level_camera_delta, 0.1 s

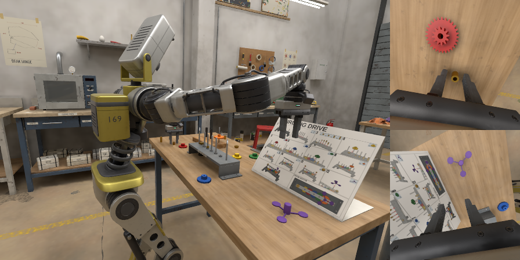R 339 162 687, 0 100 0, -96 0 -27, 44. L -137 386 1337, 1 100 0, -91 1 -41, 35. Base. Camera 407, 1 22 98, 100 -2 0

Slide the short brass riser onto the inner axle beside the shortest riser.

R500500500 L500504500 B500500500
